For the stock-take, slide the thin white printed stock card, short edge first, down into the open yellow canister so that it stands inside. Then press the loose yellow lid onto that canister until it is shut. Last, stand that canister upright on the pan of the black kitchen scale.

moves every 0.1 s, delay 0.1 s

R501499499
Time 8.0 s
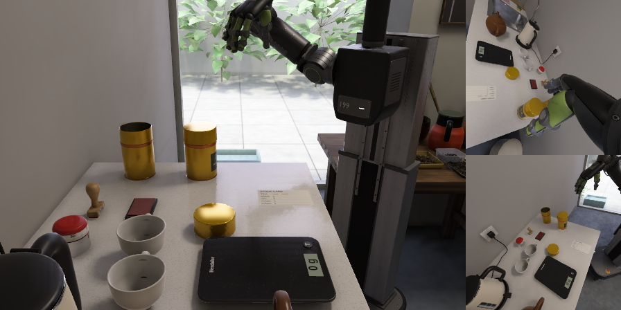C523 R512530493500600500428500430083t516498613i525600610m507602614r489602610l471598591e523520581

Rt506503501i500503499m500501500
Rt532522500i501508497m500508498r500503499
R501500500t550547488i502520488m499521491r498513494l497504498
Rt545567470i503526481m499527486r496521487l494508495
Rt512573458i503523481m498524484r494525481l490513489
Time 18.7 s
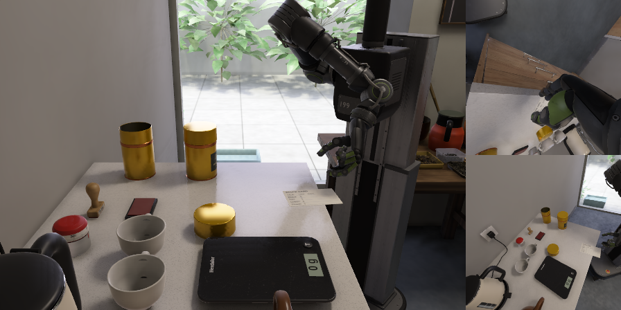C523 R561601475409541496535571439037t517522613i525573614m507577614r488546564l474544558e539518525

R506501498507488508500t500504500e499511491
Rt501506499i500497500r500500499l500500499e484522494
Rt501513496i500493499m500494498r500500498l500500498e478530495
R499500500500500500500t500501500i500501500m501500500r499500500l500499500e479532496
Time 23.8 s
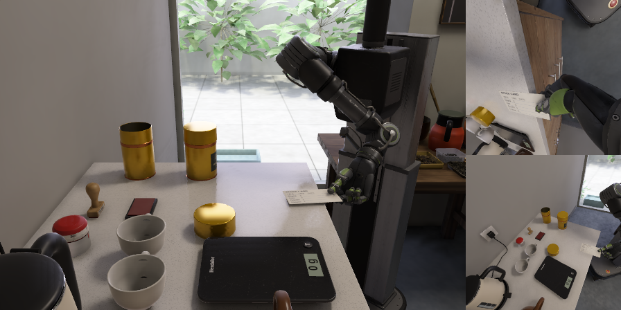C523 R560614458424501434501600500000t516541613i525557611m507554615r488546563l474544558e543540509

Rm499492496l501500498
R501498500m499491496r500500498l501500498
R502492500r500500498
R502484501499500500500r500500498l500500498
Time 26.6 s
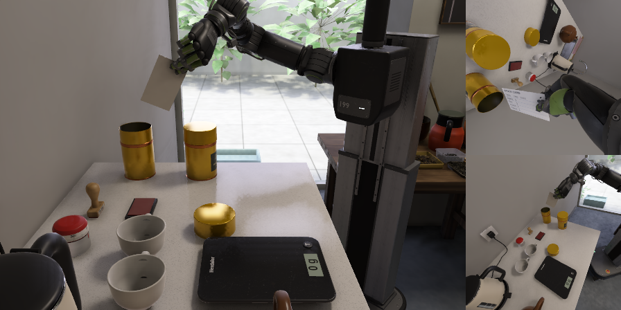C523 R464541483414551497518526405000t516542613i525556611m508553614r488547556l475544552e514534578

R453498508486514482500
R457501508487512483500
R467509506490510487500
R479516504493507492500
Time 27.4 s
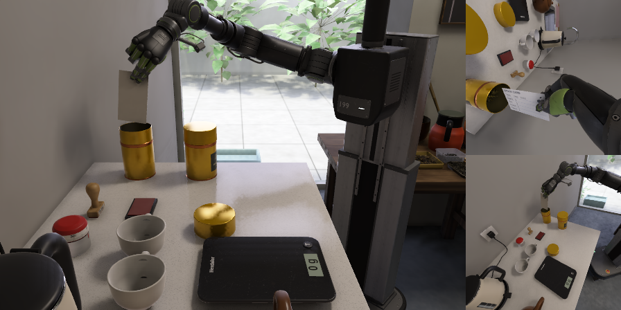C523 R441548488433574501499500400000t516542613i525556611m508553614r488547556l475544552e512536572

R502499499
hold
R502499500500500500500
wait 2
R503499500i500497499m497491495r499501499l500501499
hold
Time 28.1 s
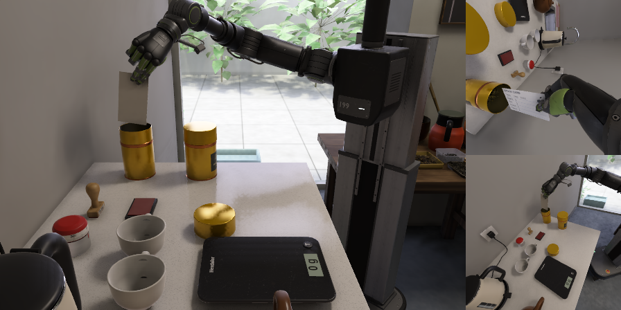C523 R441549488433574501499500400000t516542613i525556611m508553614r488547556l475544552e512537572

hold
hold
R501498500502497500500
R502498499503494500500
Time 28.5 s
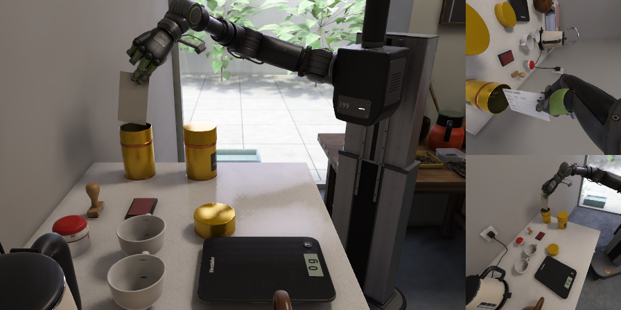C523 R441549488433574501499500400000t516542613i525556611m508552614r487548555l474545551e512537572

R502499499504493500500
R502500499505493500500
R502499499505493499500
R502499499504494499500
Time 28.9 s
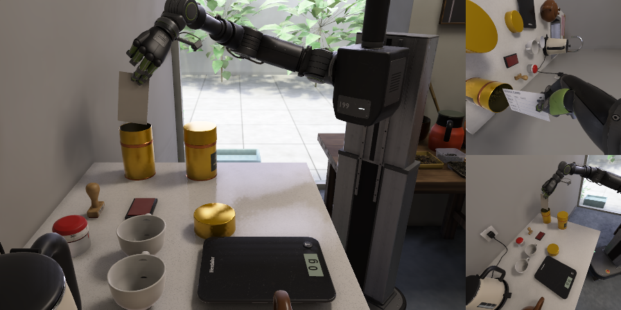C523 R442549488433575499509506401000t516542613i525556611m508552614r487548555l474545551e512537570

R502499499
R502501500501499501500
R502502500
R502503500
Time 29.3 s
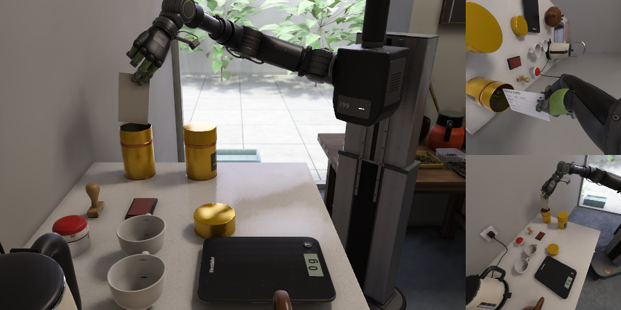C523 R442549487434575498513509401000t516542613i525556611m508552614r487548555l474545551e512536568

R502504500
R503504500
R504502500500500499500
R504500500500500498500
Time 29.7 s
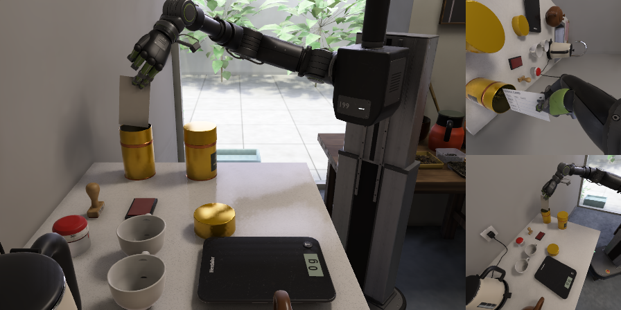C523 R442551488434575498513509401000t516542613i525556611m508552614r487548555l474545551e512537569

R501499500500500496500
R498500500500500495500
R496501500500500494500
R495501500500500494500
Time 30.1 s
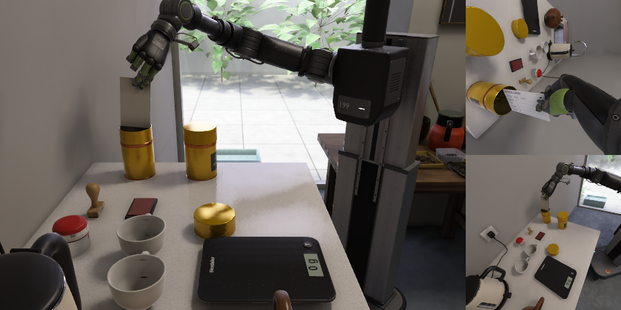C523 R442551488438579498514508401000t516542613i525556611m508552614r487548555l474545551e512537567

R496502500500500495500
R498503499500500497500
R500502500t503514495m498492496l500501500
hold
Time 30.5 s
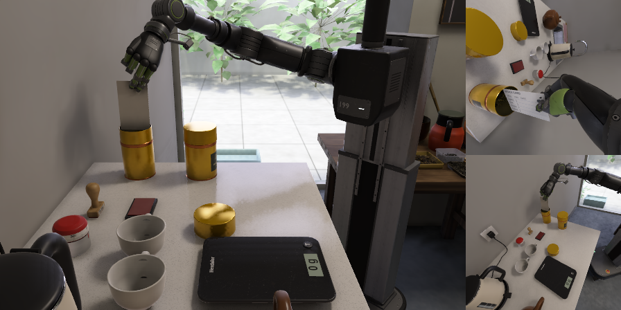C523 R440553487444583498514507401000t516542613i525556611m508552614r487548555l474545551e512536563

hold
hold
hold
R501504500501500500500
R501509500
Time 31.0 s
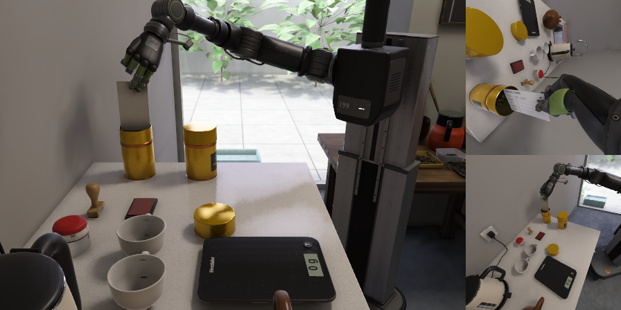C523 R440553488443582498514507401000t517542613i525556611m508552614r487548555l474546551e512536563

R500514499501500499500
R500518499
R501522499500499499500
R502525500
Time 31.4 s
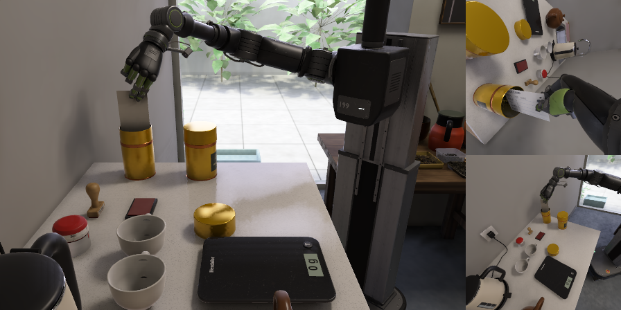C523 R439560487444583499514508401000t517542613i525556611m508552614r487548555l474546551e511538563

R501526501500500500500
R501527500
R502527500e498514508
R502526500
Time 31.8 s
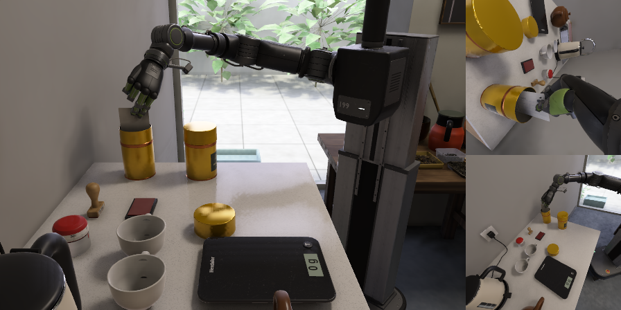C523 R439571487445583499515508401000t517542613i525556611m508552614r487548555l474546551e510542566

R501523501
R501518500t501511496m498494497
R501510500t500504499i500499500m499498499
R501505500t500499500i500501500m500501500
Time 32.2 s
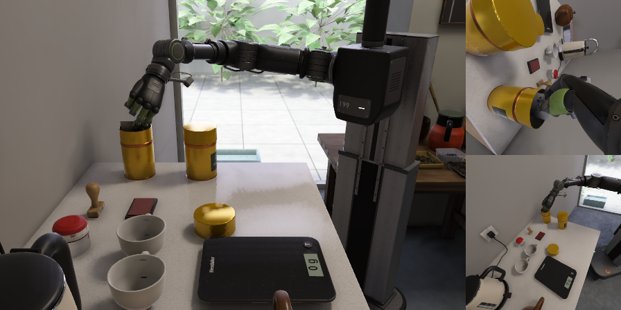C523 R439580487445583499515508401000t517542613i525556611m508552614r487548555l474546551e510546568

Rt501499500m501501500
Rt501498500i500502501m501502500
Rt500498500i500503501m500503500
Rt500495500i500507502m501508501r500500501l500500501
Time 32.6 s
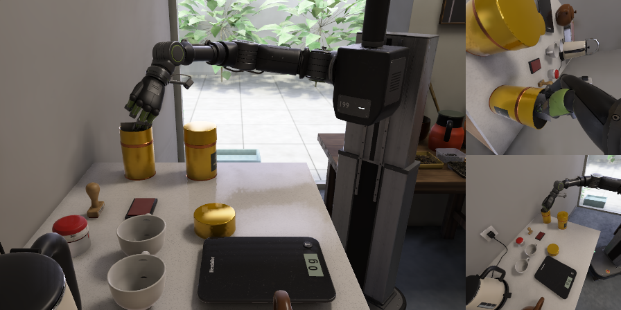C523 R439581487445583499515508401000t517539614i525557611m508554614r487548555l474546551e510546568

Rt500494500i500509502m500511500l500500502
Rt500497500i500509502m499508500r500499505l500499503
Rt499499500i500507501r501497505l501498505
R502497500r500499505l500499504
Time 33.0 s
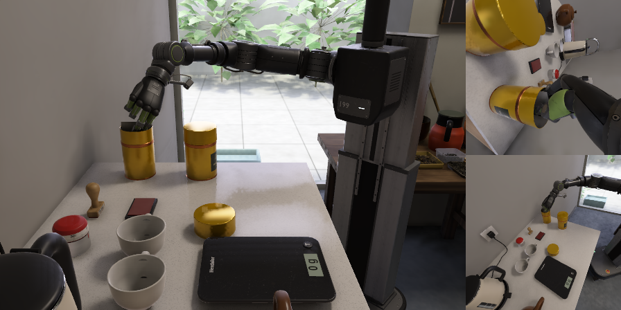C523 R439581487445583499515508401014t517535614i525566613m508564614r488547558l474545553e510546568

R502492500m499501500
R501486500i501502500r500500503l500500502
R502482500i501501500
R501480500i501498500r500500502
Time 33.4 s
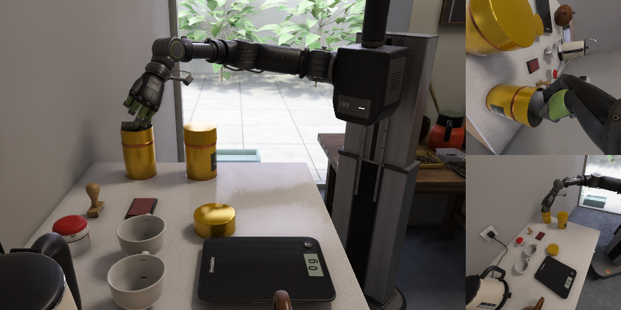C523 R439577487445583499515508401016t516535614i525568613m507565614r488546562l474544557e510545568

R497483503i500498500
R494490507
R491495509
R491498508
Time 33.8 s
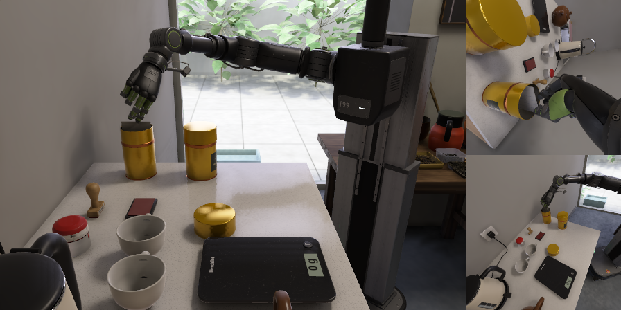C523 R437572489445583499515508401015t516535614i526566613m507565614r488546564l474544558e510543567

R495499505
hold
hold
hold
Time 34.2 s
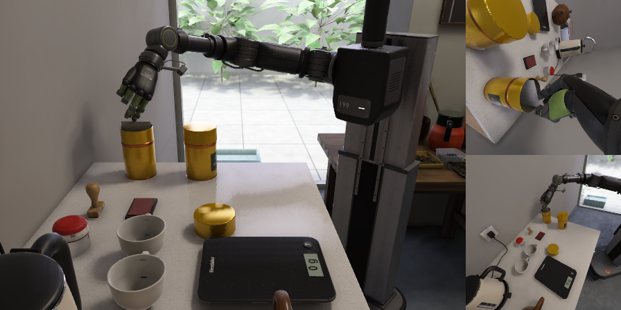C523 R435572491445583499515508401014t516535614i526566613m507565614r488546564l474544558e510543566

hold
hold
hold
hold
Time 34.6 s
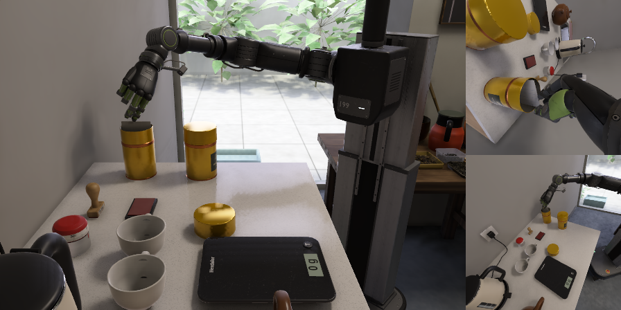C523 R435572491445583499515508401014t516535614i526566613m507565614r488546564l474544558e510543566

hold
hold
hold
hold
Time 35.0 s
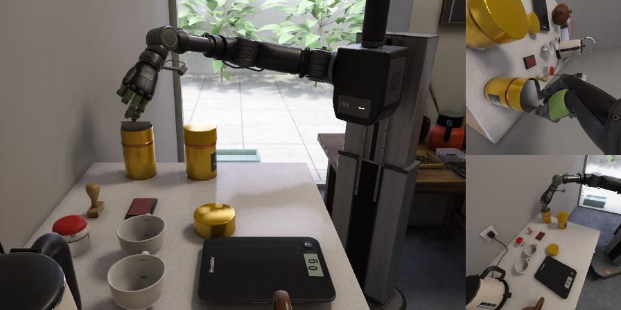C523 R435572491445583499515508401014t516535614i526566613m507565614r488546564l474544558e510543566

hold
hold
hold
hold
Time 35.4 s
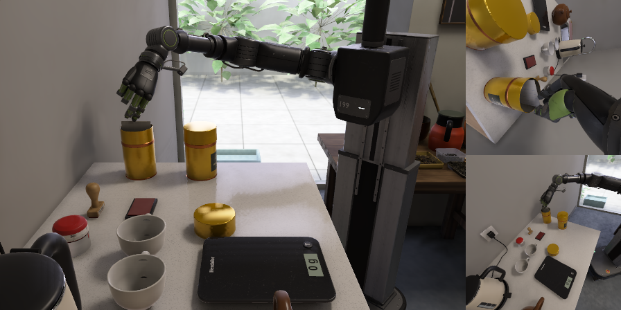C523 R435572491445583499515508401014t516535614i526566613m507565614r488546564l474544558e510543566

hold
hold
hold
hold
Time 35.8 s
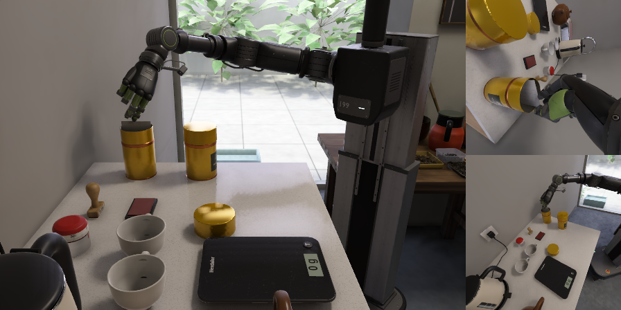C523 R435572491445583499515508401014t516535614i526566613m507565614r488546564l474544558e510543566

hold
hold
hold
hold
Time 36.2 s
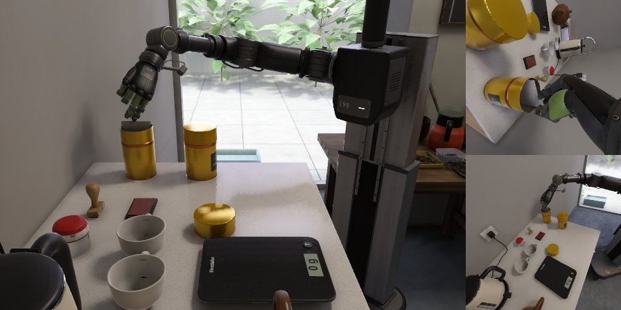C523 R435572491445583499515508401014t516535614i526566613m507565614r488546564l474544558e510543566

hold
hold
hold
hold
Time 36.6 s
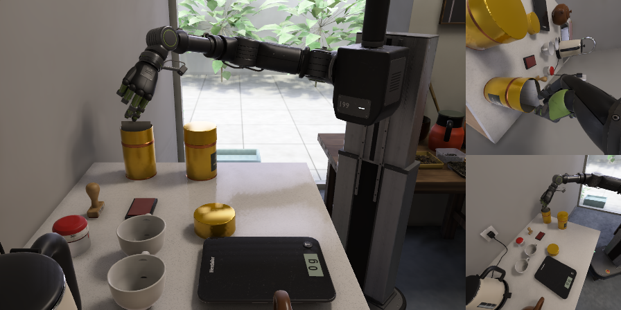C523 R435572491445583499515508401014t516535614i526566613m507565614r488546564l474544558e510543566

hold
hold
hold
hold
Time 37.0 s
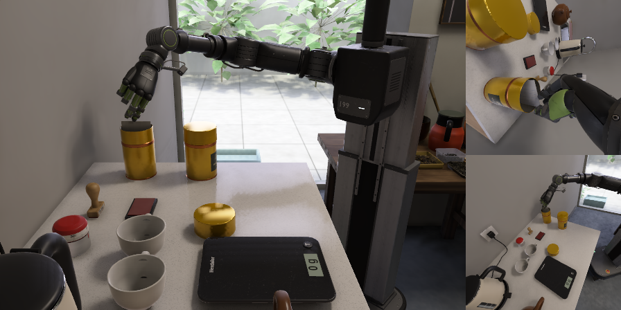C523 R435572491445583499515508401014t516535614i526566613m507565614r488546564l474544558e510543566

hold
hold
hold
hold
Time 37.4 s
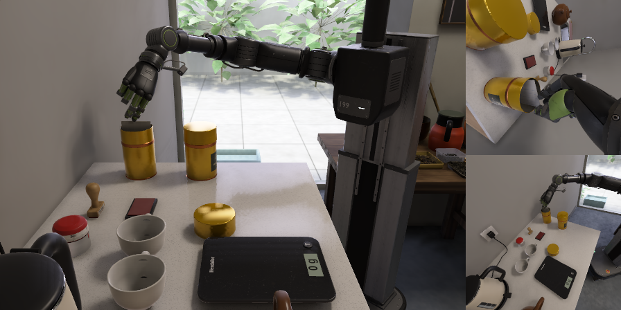C523 R435572491445583499515508401014t516535614i526566613m507565614r488546564l474544558e510543566

hold
hold
hold
hold
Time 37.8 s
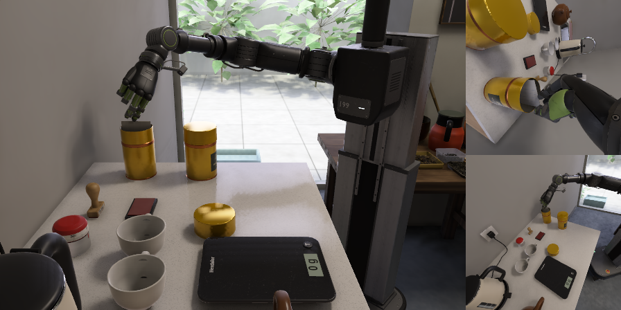C523 R435572491445583499515508401014t516535614i526566613m507565614r488546564l474544558e510543566

hold
hold
hold
hold
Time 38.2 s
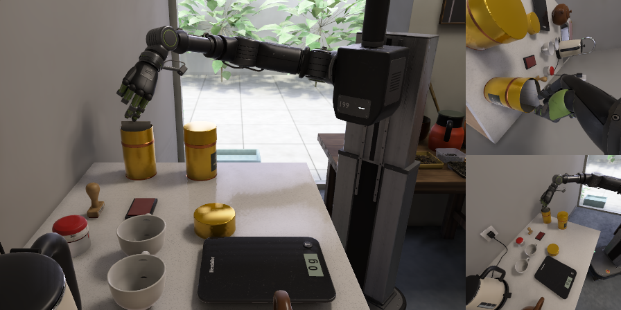C523 R435572491445583499515508401014t516535614i526566613m507565614r488546564l474544558e510543566

hold
hold
hold
hold
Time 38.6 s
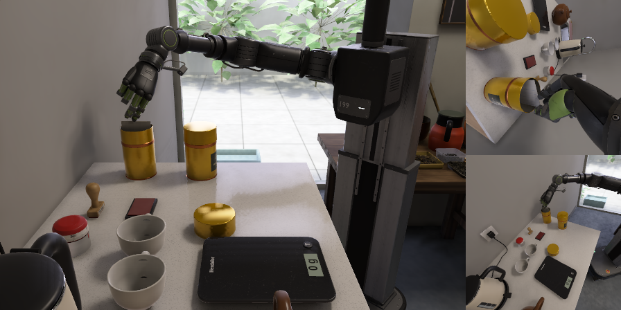C523 R435572491445583499515508401014t516535614i526566613m507565614r488546564l474544558e510543566

hold
hold
hold
hold
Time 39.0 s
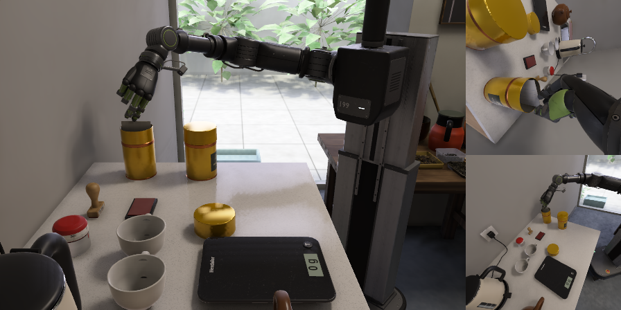C523 R435572491445583499515508401014t516535614i526566613m507565614r488546564l474544558e510543566

hold
hold
hold
hold
